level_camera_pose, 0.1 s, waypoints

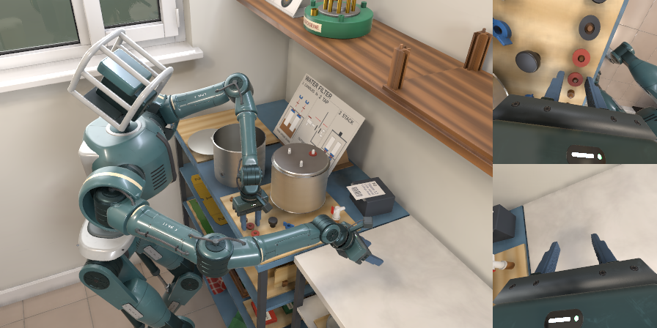R 360 974 909, 74 65 21, 27 0 -96, 60. L 16 1078 1134, 0 100 0, -91 1 -41, 40. Base. Camera 1108, 0 59 81, 100 0 0
R590744477574565521527500404060 L504770533500600500409501459040 B500500500

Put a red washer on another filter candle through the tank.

R590744477573565521527500404060 L504769534500600499409500458017
